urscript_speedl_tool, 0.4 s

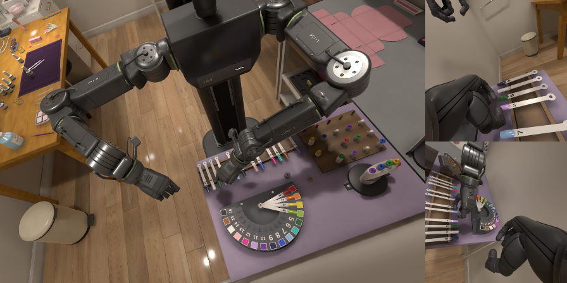R -257 595 190, 0 100 0, 91 0 -41, 10, tips 15 23 91, 15 56 91, 5 37 62, -8 34 55, -18 32 50. L -104 743 275, -10 98 14, 77 -1 64, 6, tips 14 -26 91, 15 -53 91, 5 -36 62, -8 -34 55, -18 -33 50. Base. Camera 809, -18 86 48, 98 20 0

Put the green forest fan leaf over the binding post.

speedl(in_tool([0.000, -0.001, 0.000, 0.00, 0.00, 0.00]), a=5) # right
rq_move(222) # right
set_thumb([0.000, 0.000, 0.000]) # right
set_index([0.000, 0.000, 0.000]) # right
set_middle([0.000, 0.000, 0.000]) # right
set_ring([0.000, 0.000, 0.000]) # right
set_little([0.000, 0.000, 0.000]) # right
speedl(in_tool([0.135, -0.037, 0.091, -0.11, -0.02, 0.59]), a=5) # left
rq_move(234) # left
set_thumb([0.000, 0.000, 0.000]) # left
set_index([0.000, 0.000, 0.000]) # left
set_middle([0.000, 0.000, 0.000]) # left
set_ring([0.000, 0.000, 0.000]) # left
set_little([0.000, 0.000, 0.000]) # left
set_base([0.000, 0.000, 0.000])
